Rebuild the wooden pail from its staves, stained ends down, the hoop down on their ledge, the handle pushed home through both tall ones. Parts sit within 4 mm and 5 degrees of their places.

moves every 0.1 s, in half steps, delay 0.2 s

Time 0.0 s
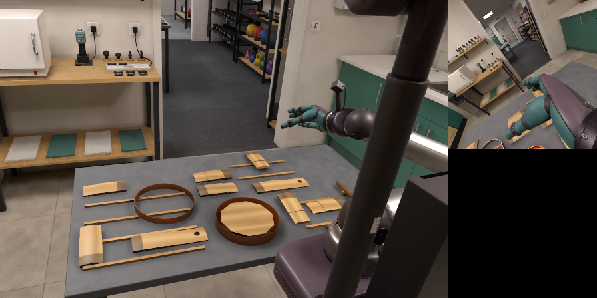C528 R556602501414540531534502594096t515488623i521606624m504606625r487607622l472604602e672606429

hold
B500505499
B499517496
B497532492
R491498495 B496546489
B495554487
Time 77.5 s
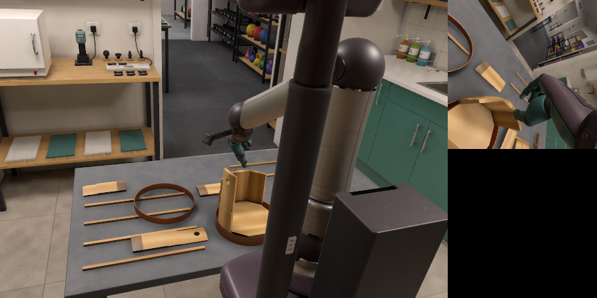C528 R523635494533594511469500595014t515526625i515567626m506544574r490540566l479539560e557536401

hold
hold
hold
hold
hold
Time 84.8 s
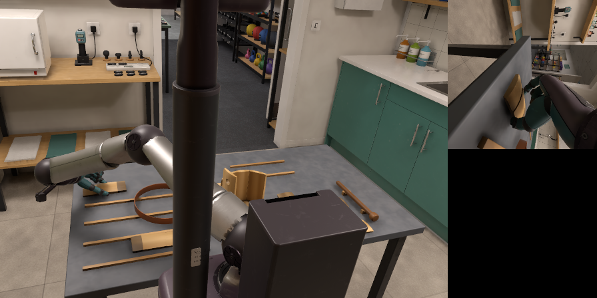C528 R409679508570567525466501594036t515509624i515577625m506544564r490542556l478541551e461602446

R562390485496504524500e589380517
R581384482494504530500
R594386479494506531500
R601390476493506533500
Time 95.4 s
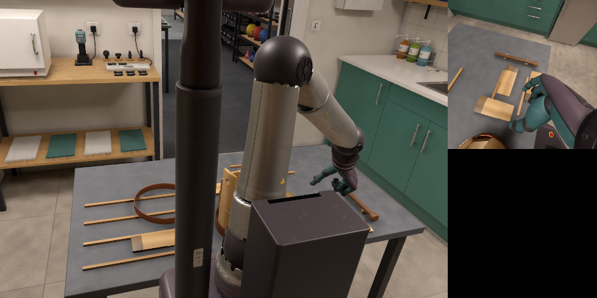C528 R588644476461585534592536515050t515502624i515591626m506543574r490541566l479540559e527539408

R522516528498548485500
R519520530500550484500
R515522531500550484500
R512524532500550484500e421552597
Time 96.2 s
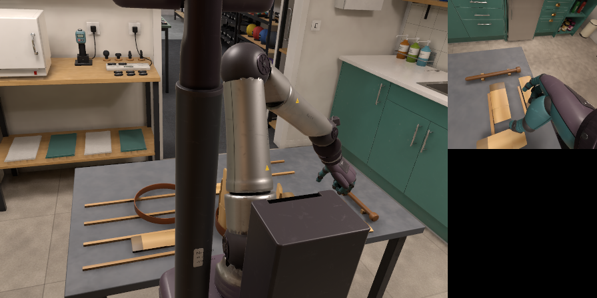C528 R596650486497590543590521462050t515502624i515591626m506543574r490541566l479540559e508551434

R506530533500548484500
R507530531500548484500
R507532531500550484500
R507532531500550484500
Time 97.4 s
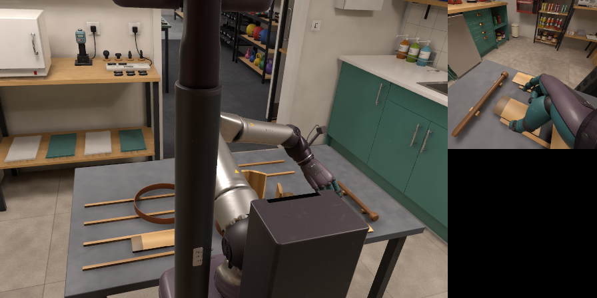C528 R601666501551583522537502407050t515502624i515591626m506543574r490541566l479540559e493600467

hold
hold
hold
R500522500
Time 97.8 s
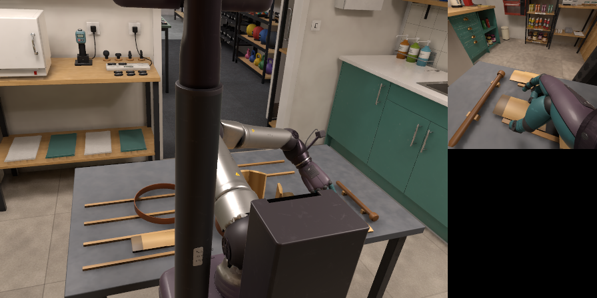C528 R601669501554582518530501405050t515502624i515591626m506543574r490541566l479540559e495603468

R500544500502500499500
R500556498
R500550498t500505500i500496500
R500536498
R500522498i500496500
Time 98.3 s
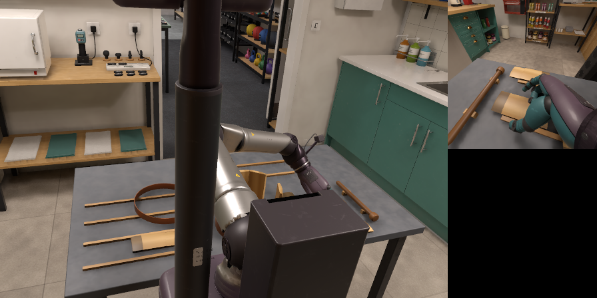C528 R601675502555582518530501405050t515502624i515591626m506543574r490541566l479540559e495607469

R500510498t500504500i500496500
Rt499500500i500496500
Ri500496500
Ri500496500
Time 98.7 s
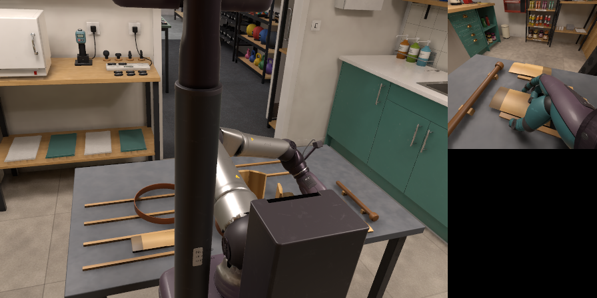C528 R601678502555581519530502405044t517505624i515585626m506543574r490541566l479540559e495608469

Rt498501500i500496500
Rt498501500i500496500
Ri500495500
hold
Rt499503500i500499500
Rt499508501i500495500m500500499r500500499l500500499
Rt499512500i500491499m500500497r500500497l500500497
Rt499515500i501488499
Rt499514500m500500497r500500497l501500497
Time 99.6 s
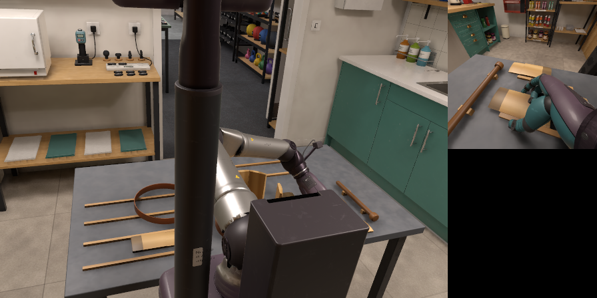C528 R601679502555581519530501405043t517504624i515582626m506543573r490541565l479540558e495609469

Ri501488499m500500497r500500497l501501498
Rm500500497l500501498
Rm500500497r500500497l500500498
Rm500500497l500500498
Rm500500497r499500497l500500498
Rm500500497l500501498
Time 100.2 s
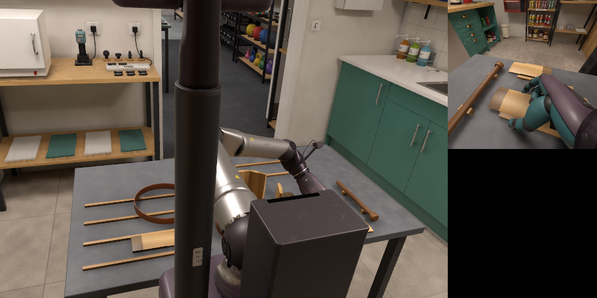C528 R601679502555581519530502405042t517505625i516581625m506544567r491540559l479540554e495608469

Rm500500497r500501498
Rm500501498l500501499
R503500497r500501499l500501499
R501478494501504504500m500501499r499501499
R499452489503508511500r499501499
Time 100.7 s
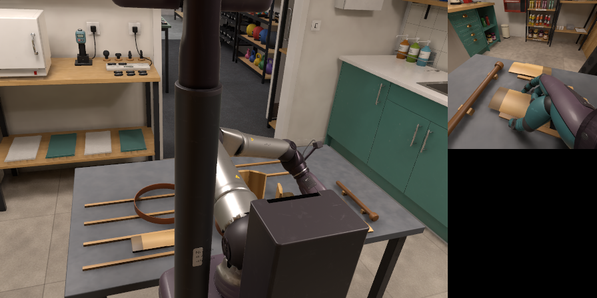C528 R601679502555581519530502405043t517505625i516581625m506544563r490541557l478541552e495608469

R493438480510516519500t498512499i500487498r500502499
R484436465513522528500t500511498i501487498
R477446451516526533500t500510498i500489498
R476454442518528536500t500509499i500492499
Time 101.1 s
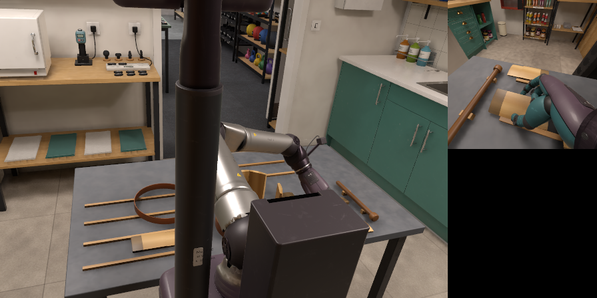C528 R601672500550584519524507403023t516519624i516570624m506545563r490543556l478542551e497599468

R473462435518530536500t500507499i500493499
R474468433518530536500t499499502i499503503m500499512r500497510l501497509
R472472433517528537500t499499502i499503503
R470476432519528538500t499500502i499501502
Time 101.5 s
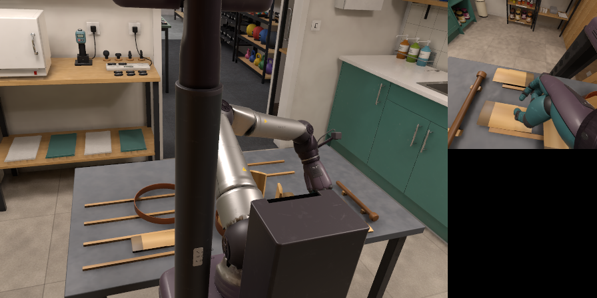C528 R596665491536591520506520402008t516529623i516560623m506545563r490543556l478542551e502584463

R470476432519528538500t500505500i500495500r500500503
R467478434520530536500t500507500i501494500
R465478435518530536500t500506500i501494500
R461480436518528536500t500505500i501494500
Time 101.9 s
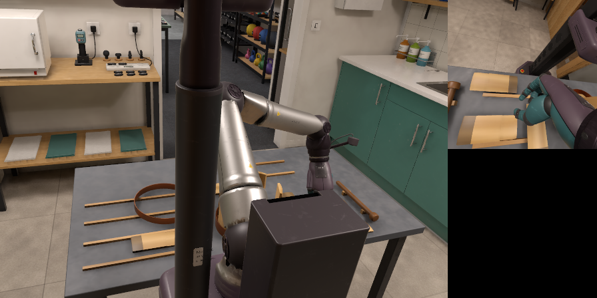C528 R590661480521594526485529405008t515530625i515561626m506544574r490540566l479539560e508572457

R458480440517528537500t500505500i500494500
R455480441519528538500t500505500i500494500
R452482444519530538500t500505500
R447482447520530536500t500505500
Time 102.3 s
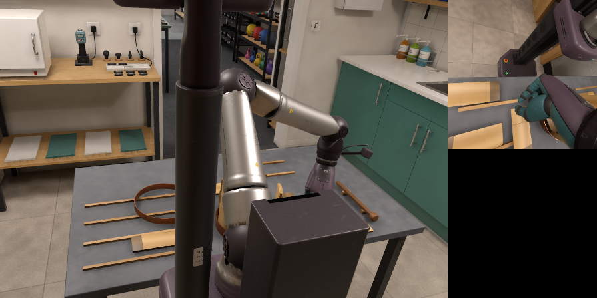C528 R583658470506594533464533413000t515536625i516554626m506544574r490540566l479539560e513563450

R443484450518528536500t500503499i500497499
R442484454518528536500t501508497i502491497m500500498r500500498l500500498
R439486457517528537500t500505498i501494498m500500497r500500497l500500497
R438486461519528538500m500500497
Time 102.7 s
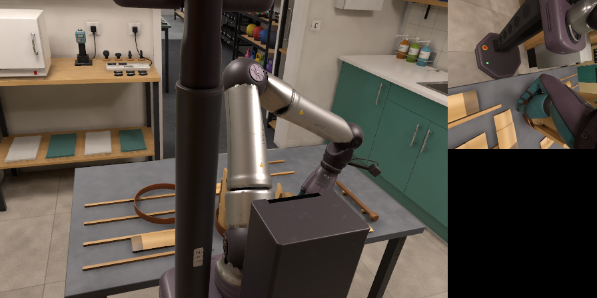C528 R574655462494590544443533424000t515540625i517552626m506544574r490540566l479539560e517555442

R435486465520528536500m500500497r500500497l500500498
R432488468520528536500m500500497l500501498
R431490470518528536500t501504499r500501498
R429490471517528537500i501496499m500500498e513484472
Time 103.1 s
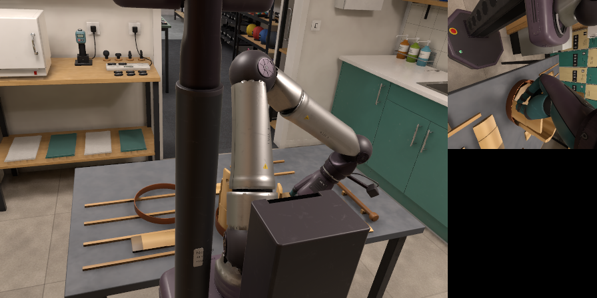C528 R563653457484582555426527438000t515540624i517551625m506544570r490540562l479539557e520550434

R428492473517528537500
R428494475519530538500t500504498
R427498477520530536500
R429502480520528536500
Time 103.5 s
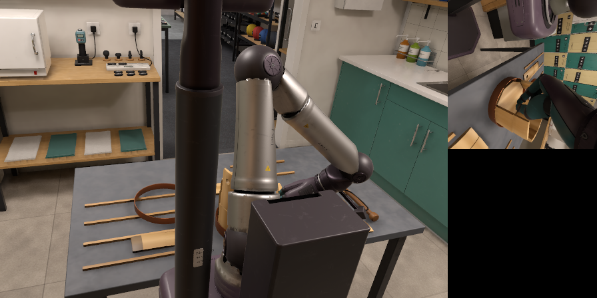C528 R551651453478572566413515454000t515540625i517551626m506544568r490541561l478540555e522547430

R439514487515522529500
R454524494511516521500
R473524499505510512500t500504499
hold
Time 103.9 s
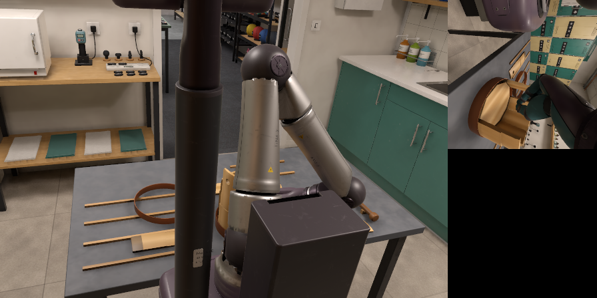C528 R540651450477561576405502469000t515539624i517550625m506544568r490541561l478540555e526548431

R496506499501502502500
hold
hold
hold
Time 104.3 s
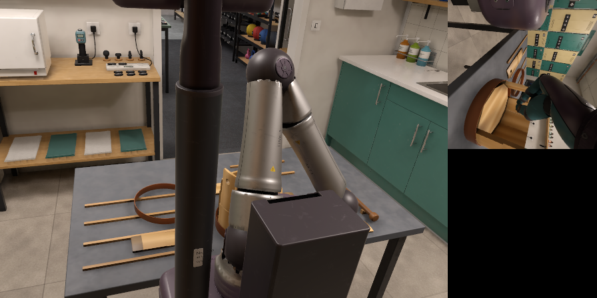C528 R538654450477559578404499472000t515539624i517550625m506544568r490541561l478540555e527549433

R500482498t500501499i500501500
R500466498t500487501i499516503m500500503r500500502l500500501
R500456498t500470501i498535502m500500505l501499503
R499460498t500465500i498537501m500500506l500499504
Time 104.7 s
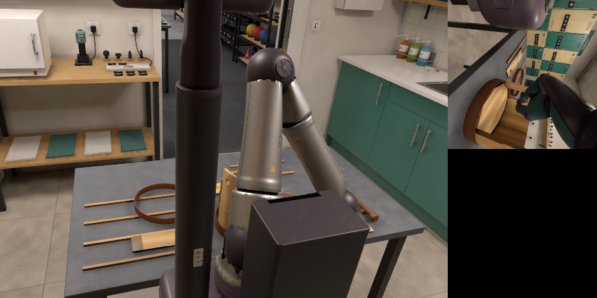C528 R538652450477558578404499472000t515536624i517552626m506544569r490541561l478540556e526548431

R500472498t500475499i499528499r500500502
Ri499519497
Ri499512497r500500502
R500498500i499509497
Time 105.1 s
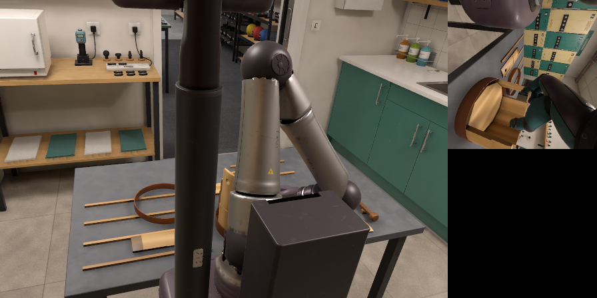C528 R538647450477558578404499472047t515503624i515586628m506544574r490541564l478539559e524544423

Rt501501500i500505498r500499501
Rt500501500i500504498r500499501
Ri500504498
Ri500504498
Ri500504498
Ri500504498
Ri500504498
Ri500505498
Ri500505498
Ri500505498
Ri500504498
Ri500504498
Ri500504498
Ri500504498
Ri500504498
Ri500504498
Ri500505498
Ri500505498
Ri499505498
Ri499504498
Ri500504498
Ri500504498
Ri500504498
Ri500504498
Ri500504498
Ri500505498
Ri500505498
Ri500505498
Ri500504498
Ri500504498
Ri500504498
Ri500504498
Ri500504498
Ri500504498
Ri500505498
Ri500505498
Ri500505498
Ri500504498
Ri500504498
Ri499504498
Ri499504498
Ri500504498
Ri500504498
Ri500505498
Ri500505498
Ri500505498
Ri500504498
Ri500504498
Ri500504498
Ri500504498
Ri500504498
Ri500504498
Ri500505498
Ri500505498
Ri500505498
Ri500504498
Ri500504498
Ri500504498
Ri500504498
Ri500504498
Ri500504498
Ri500505498
Ri499505497
hold
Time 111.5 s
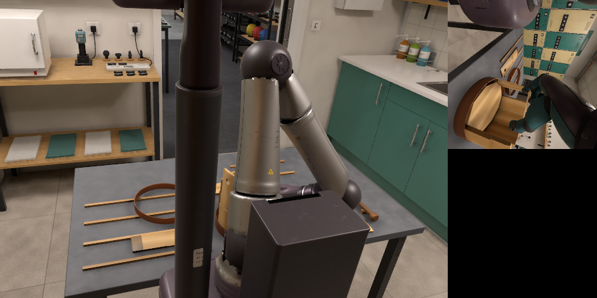C528 R538646450477558578404499472049t515503624i515589628m506544575r490540566l478539559e523544423

Ri500499498
hold
R510496502502492492500
R521490505505480481500
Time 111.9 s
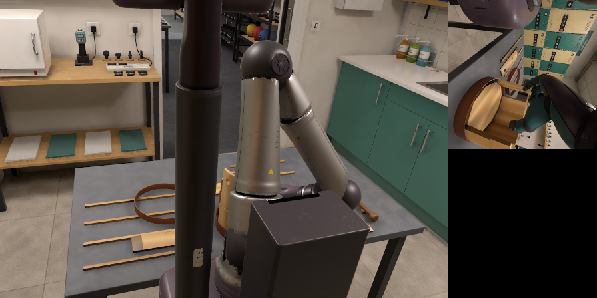C528 R538646450477558578404499472050t515503624i515591625m506544575r490540566l478539559e523544423

R531486508509472471500
R535482509511468466500
R537482509511466466500
R537482509511466464500e483488469
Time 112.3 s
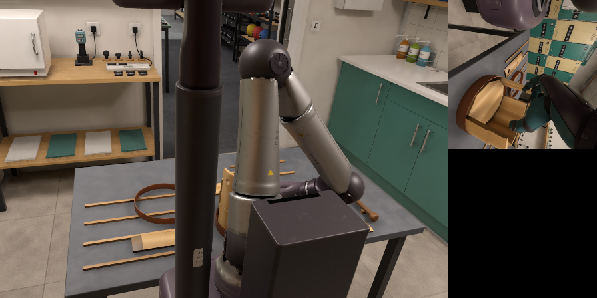C528 R542645451474558577409513460049t515503624i515591626m506544575r490540566l478539559e522542419

R537482509509466463500e485490469
R536482511509466463500e488490468
R536482511509466463500e491490465
R538484512511466464500e494492466
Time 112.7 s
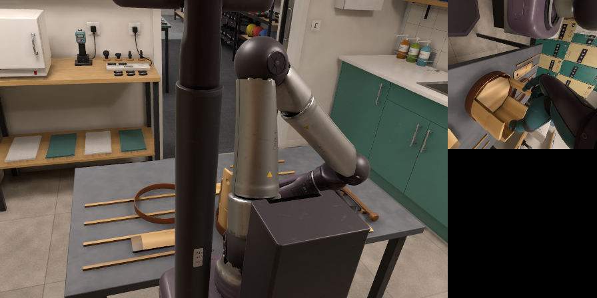C528 R547642453471560575423533445049t515503624i515591626m506544575r490540566l478539559e519540414

R538484512511466464500
R538486514511466464500
R537488516511466464500
R537490518511466466500
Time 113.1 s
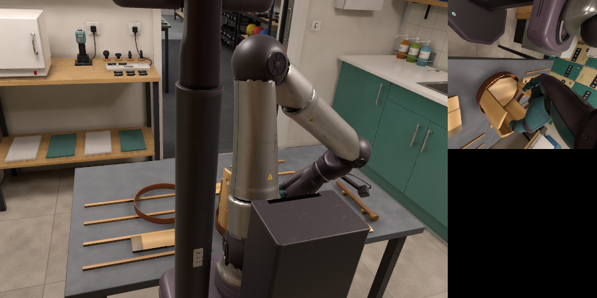C528 R553640455469561573441548435049t515503624i515591626m506544575r490540566l478539559e519539410

R536492520509466463500
R534494521509466463500
R533496523511466464500
R533500525511466464500
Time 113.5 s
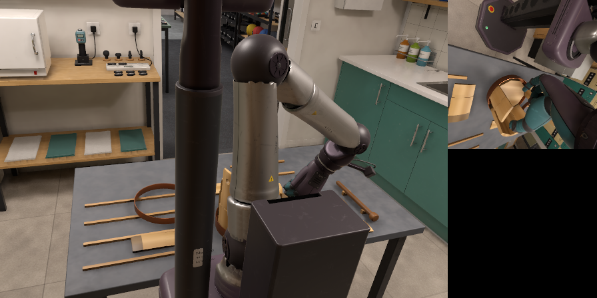C528 R559638458467563570469563429049t515503624i515591626m506544575r490540566l478539559e518538405

R530502526511466464500
R528506528511466464500
R526510527509466463500
R524512529509466463500
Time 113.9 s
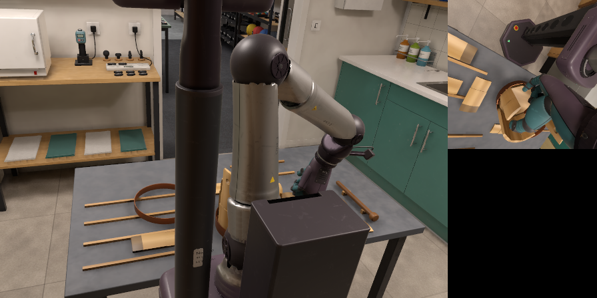C528 R564638462467565568494571429049t515503624i515591626m506544575r490540566l478539559e518538404

R521516530511466464500
R517518531511466464500
R515520531511466464500
R513522530511466464500
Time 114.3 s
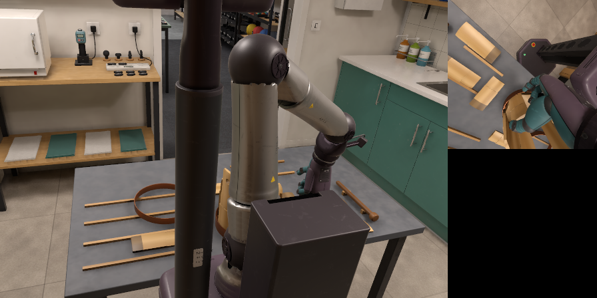C528 R568641467467568566522573435049t515503624i515591626m506544575r490540566l478539559e517538403

R509524529511466464500
R507526531511466464500
R505526530509466463500
R505526528509466463500
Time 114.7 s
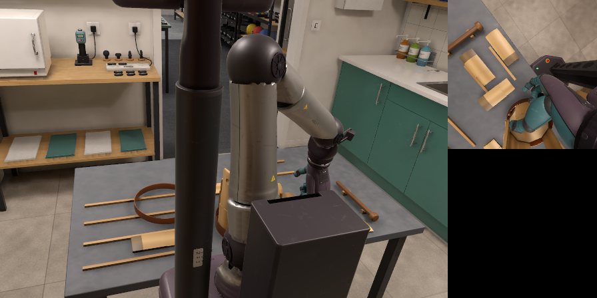C528 R570645472469571563552569449049t515503624i515591626m506544575r490540566l478539559e516538404

R505526528511466464500
R503526528511466464500
R503526528511468464500
R504528526511466464500
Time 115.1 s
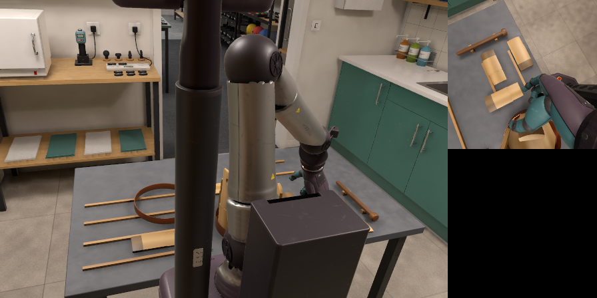C528 R570650477471573562574558465049t515503624i515591626m506544575r490540566l478539559e515539407

R504528526511466464500
R504528526511466464500
R504528526511468466500
R504528524511468466500
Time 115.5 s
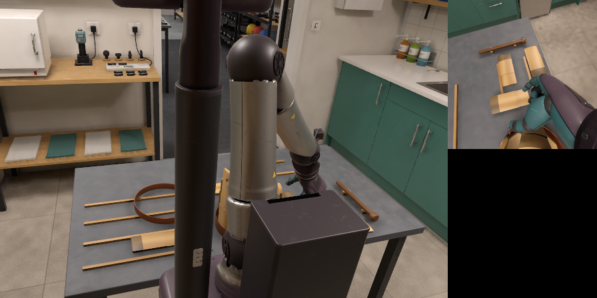C528 R571654482474575561589543485049t515503624i515591626m506544575r490540566l478539559e518539410

R505528522511468466500
R502528523511466464500e568512526
R502528525511466464500e556518539
R497530526511464466500e549524552
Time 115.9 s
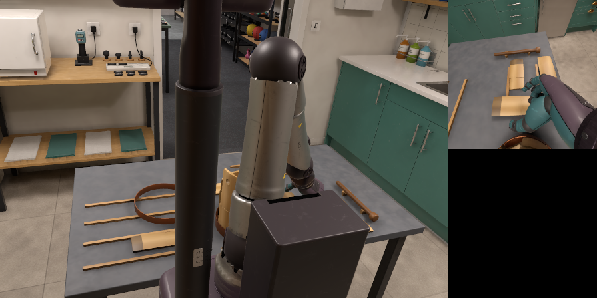C528 R572660486478577560597525504049t515503624i515591626m506544575r490540566l478539559e530540413

R498534522512468468500
R498538516511470472500
R498534508508478477500
R500522502
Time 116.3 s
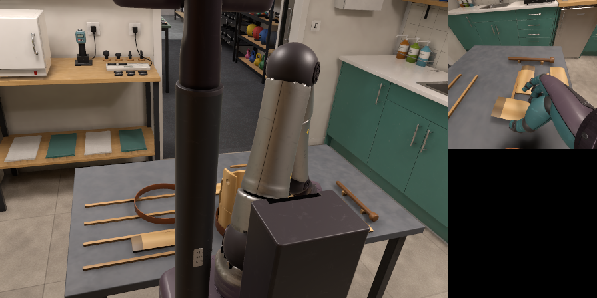C528 R572665490481577561597505524049t515503624i515591626m506544575r490540566l478539559e537545422

hold
hold
hold
R500502498
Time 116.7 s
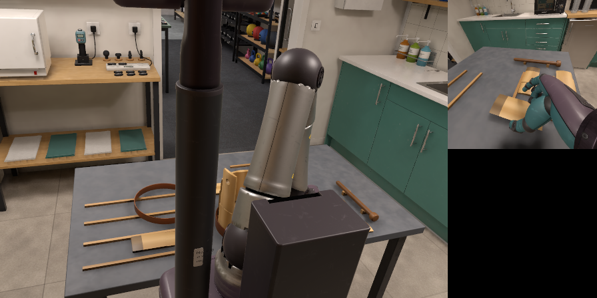C528 R572668490482577561596499529049t515503624i515591626m506544575r490540566l478539559e540547426

R499522498502500500500
R499544498
R499556498
R500552498t500505500i500496500
R501536496
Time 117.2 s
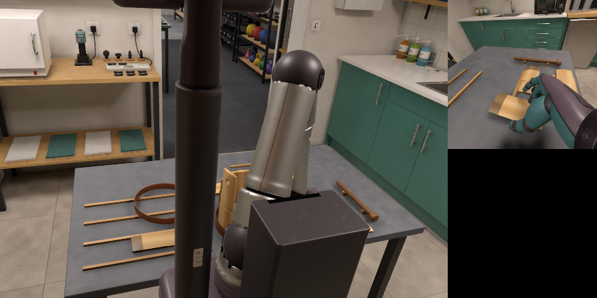C528 R572671490482577562596499529049t515503624i515591626m506544575r490540566l478539559e541549430

R501522496t500505500i500496500
Rt500505500i500496500
Rt500505500i500496500
Ri500496500
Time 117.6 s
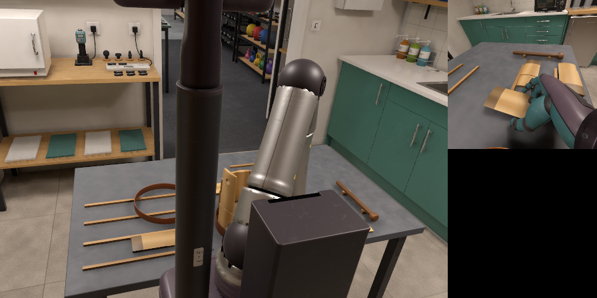C528 R572678490482576562596499529042t515508624i515586626m506544575r490540566l478539559e545555437

Rt500504500i500496500
Ri500495500
Rt501500500i500499500
Rt501504500i501495500m500500499r500500499l501500499
Rt501510499i501491499m500500497r500500497l501500497
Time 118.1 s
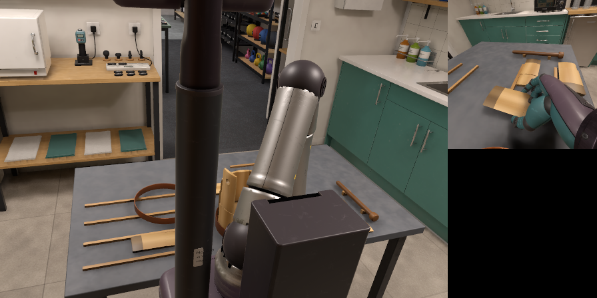C528 R572679490482576562596499529036t514512624i515582626m506544575r490540566l478539559e545555437

Rt500512499i501488499
Rm500500497r500500497l501500497
R500486498499502504500t501514499i501487499m500500497r500500497l501500498
R501462496498508510500m500500497l500500498
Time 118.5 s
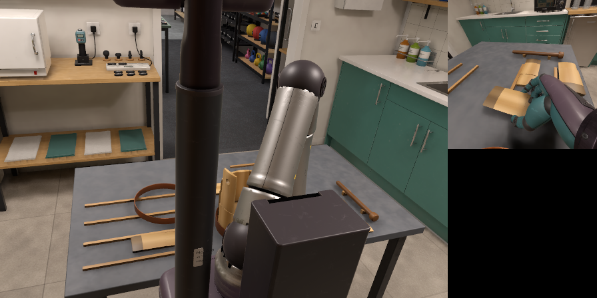C528 R572679490482576562596499529034t515513624i515580625m506544572r491540563l479539557e545555437

R503446488496516517500m500500497r500500497l500500498
R504446478492524525500
R506454470490528530500m500500497r499500497l500501498
R509464465489532534500
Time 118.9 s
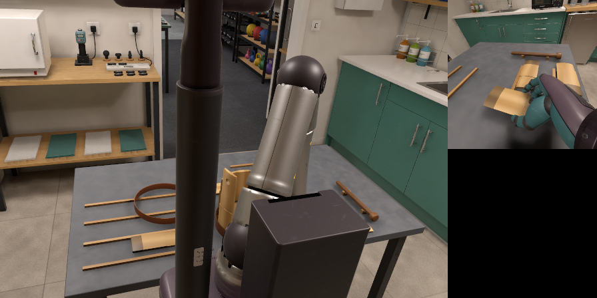C528 R572673489481576562597505524033t515514624i515580626m506544568r491540560l479539554e541548428

R512470462489532534500t500512498m500500497r500501498l500501498
R512474460489532536500
R510476459489532536500i501486498m500501498l500501499
R511478457489534536500m500501498r499501499
